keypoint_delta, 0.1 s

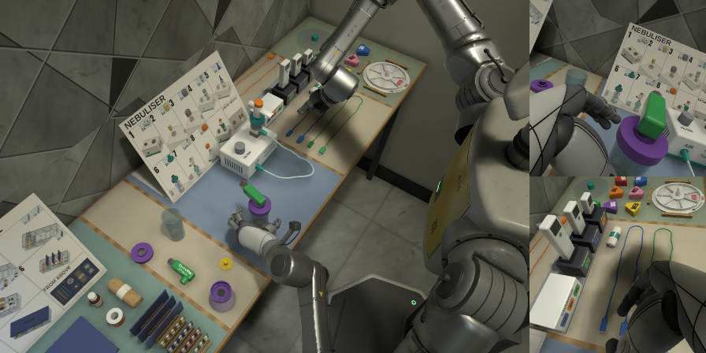R 144 932 950, -64 76 4, 55 43 72, 17, tips 16 27 122, 17 74 123, 7 46 80, -11 43 71. L 3 960 566, 16 58 80, 98 0 -19, 92, tips 10 3 134, 25 -105 136, 7 -107 135, -11 -44 72. Base. Camera 1915, 2 81 59, 100 -2 0

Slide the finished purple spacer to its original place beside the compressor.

R500500500498498497503502504t500500500i500500500m500500500r500500500 L502511515494500502507500499t501496500i500503500m500505500r500500501
